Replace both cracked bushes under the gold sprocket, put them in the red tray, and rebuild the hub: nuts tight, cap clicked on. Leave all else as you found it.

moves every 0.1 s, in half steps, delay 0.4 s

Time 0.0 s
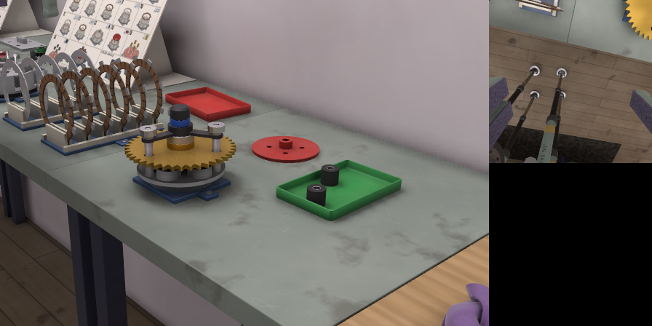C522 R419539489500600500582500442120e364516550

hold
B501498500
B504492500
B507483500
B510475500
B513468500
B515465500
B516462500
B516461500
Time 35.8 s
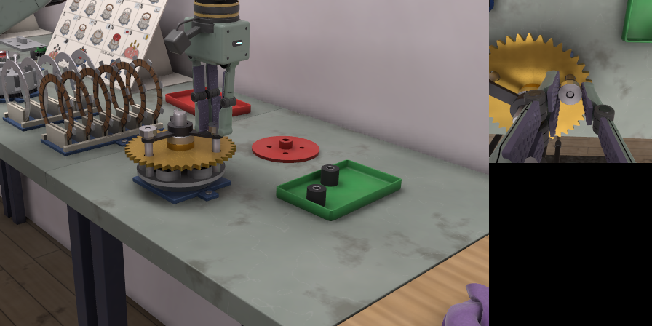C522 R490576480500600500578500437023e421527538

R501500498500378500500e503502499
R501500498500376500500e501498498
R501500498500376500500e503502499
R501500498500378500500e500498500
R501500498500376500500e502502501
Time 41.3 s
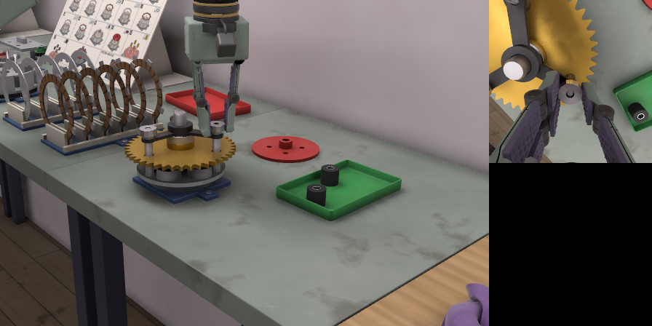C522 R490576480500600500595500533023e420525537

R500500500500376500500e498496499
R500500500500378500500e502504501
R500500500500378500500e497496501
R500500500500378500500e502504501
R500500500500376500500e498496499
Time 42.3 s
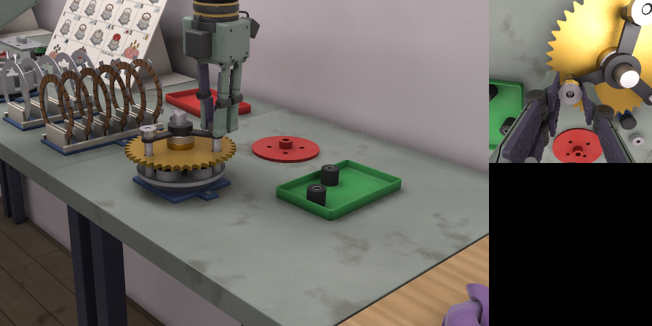C522 R489576481500600500416500554023e420525537

R502500501500426500507
R500498500500472500500
hold
R500500500
hold
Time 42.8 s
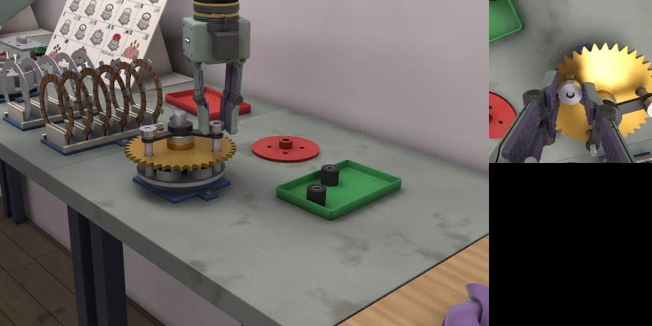C522 R489576480500600500408500461026e419523537

hold
R501500498500550500500
R501500498500600500500e514540511
R500502500500618500500
R500502500500620500500
R498500499500622500500
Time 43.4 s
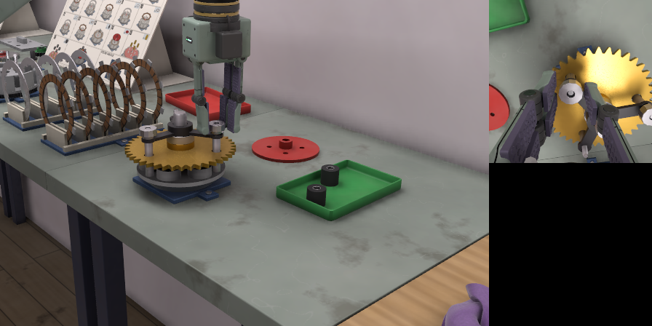C522 R490576481500600500412500453030e419522536

R500500500500624500500
R500500500500622500500e503512502
R500500500500622500500
R500500500501622498500e498494499
R500500500500622500500
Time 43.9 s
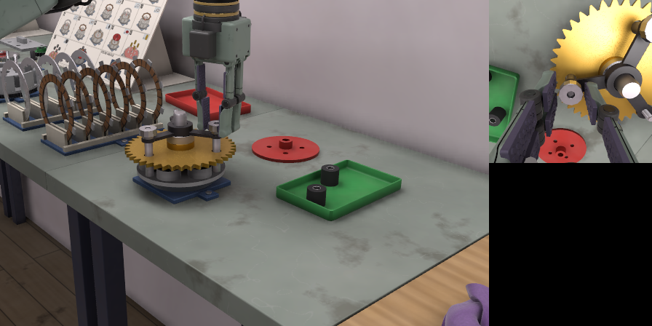C522 R489576480500600500418500557030e422531538

R499500502500624500500e498494499
R500500500500622500500e498494499
R500500500500622500500
R501500498500624500500e500500500
R500502500500624500500
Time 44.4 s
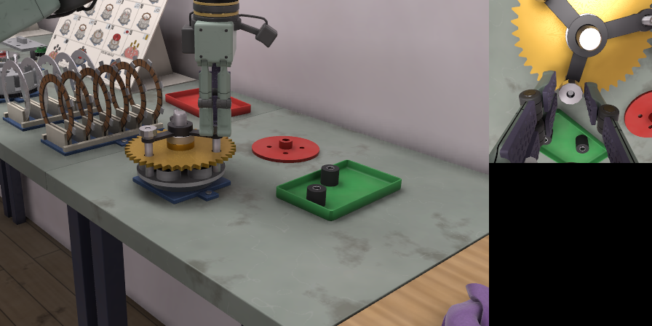C522 R490576480500600500516500599030e423534539

R499500502500622500500e497496501
R500500500500624500500e497496501
R500500500500624500500e500498500
R500500500500624500500e501498498
R500500500500622500500
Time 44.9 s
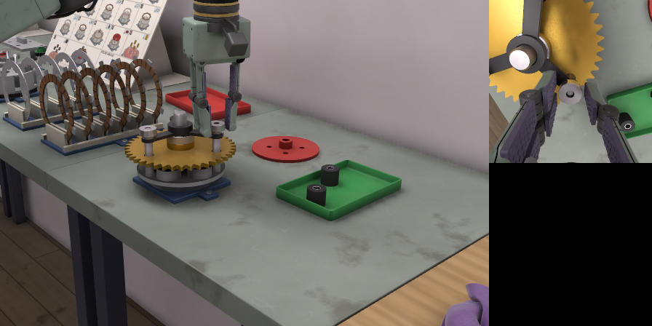C522 R489576480500600500596500529030e423534539

R500500500500622500500e498494499
R500500500500614500482
R500498500500570500500
R500500500500514500500
R500500500500450500500e492478497
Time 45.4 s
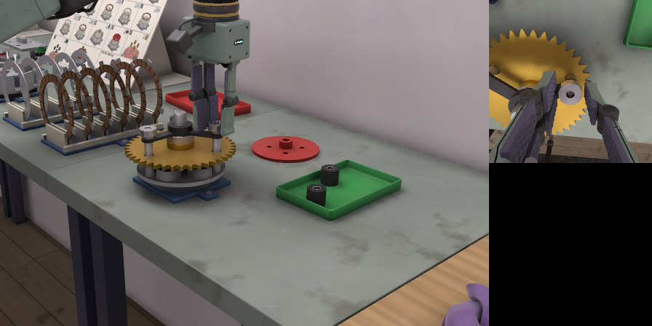C522 R490576480500600500575500434030e423534539

R500500500500404500500
R500500500500384500500
R500500500500378500500
R500500500500378500500e490472494
R500500500500378500500e498490496
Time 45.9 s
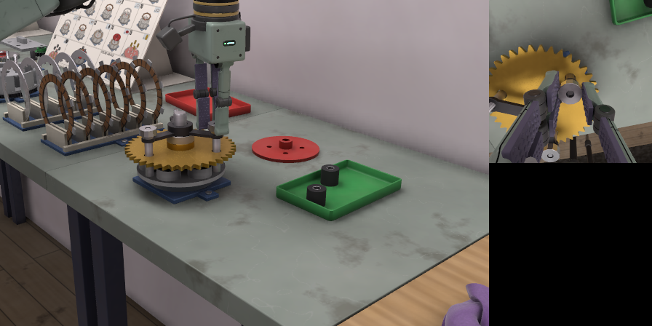C522 R489576480500600500554500416024e423533539

R500500500500378500500
R500500500500378500500e501498498
R500500500500376500500e503508502
R500500500500376500500e503508502
R500500500500378500500e498490496
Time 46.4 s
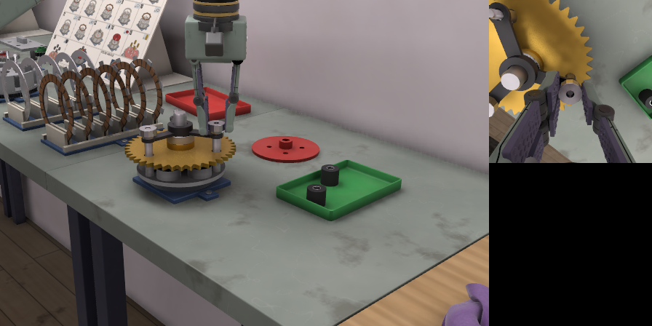C522 R490576480500600500599500511024e420525537

R500500500500380500500e497498501
R500500500500380500500e498498499
R500500500500378500500e502504501
R500500500500380500500e500498500
R501500498500376500500e502504501
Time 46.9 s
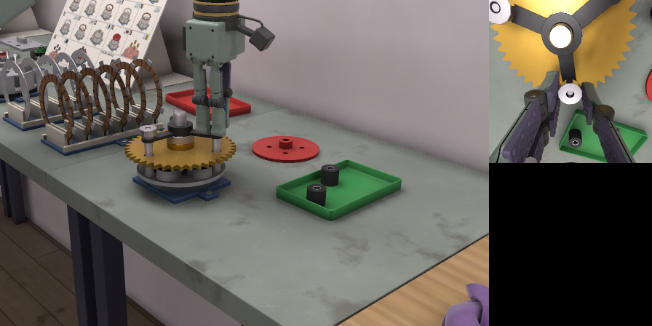C522 R490576480500600500534500594023e420524537

R501500498500378500500e502506501
R501500498500376500500e502506501
R501500498500378500500e497490498
R501500498500378500500e500498500
R501500498500378500500e497492498
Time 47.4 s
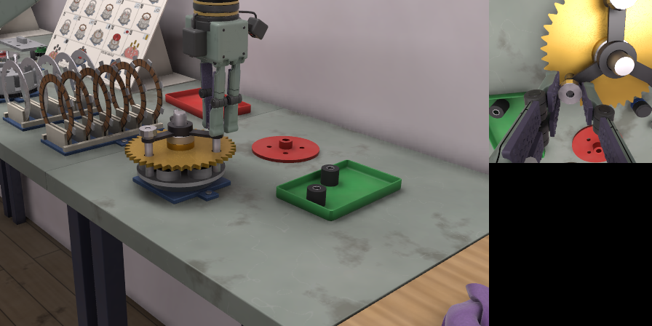C522 R490576481500600500431500572023e420524537

R501500498500388500510
R501500498500428500507
R502500501500472500500
hold
hold
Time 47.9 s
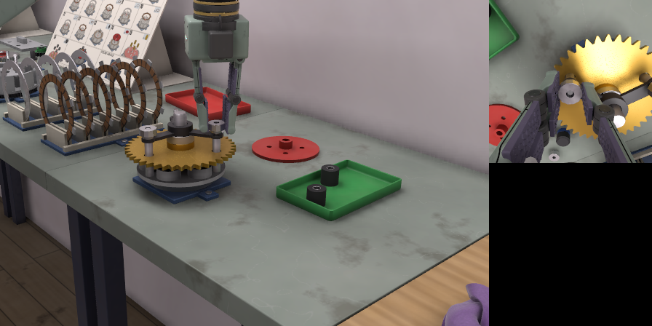C522 R489576481500600500402500480023e420524537

hold
R498500499500550500500
R498500499500600500500
R498500499500622500500e516546512
R500500500500622500500
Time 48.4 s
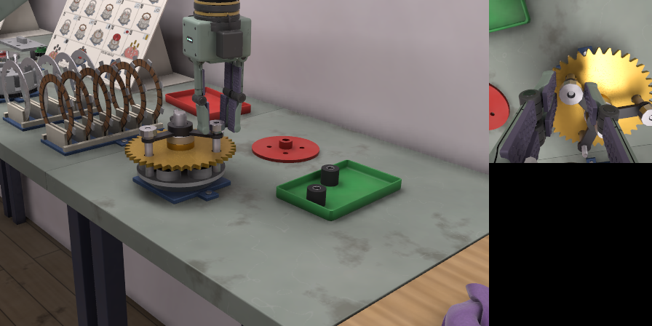C522 R490576480500600500414500449031e418520536

R500500500500624500500
R500500500500622500500
R500502500500622500500e509516501
R500500500500624500500e503510502
R500500500500624500500e503510502
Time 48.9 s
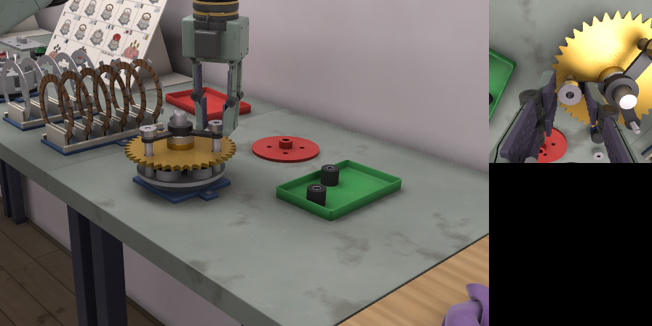C522 R489576480500600500407500537031e421529538

R500500500500620500500e501498498
R500500500500622500500
R500500500500622500500e494494501
R500502500500624500500
R500500500500620500500e497494501
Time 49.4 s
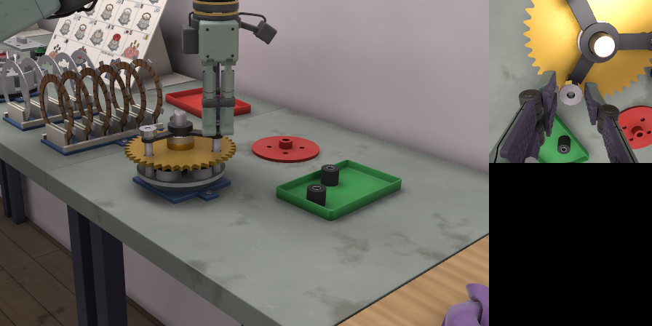C522 R489576480500600500494500600031e423534539

R500500500500624500500e497496501
R500500500500622500500e500500500
R500500500500622500500e497498501
R500500500500620500500
R500500500500622500500e498496499
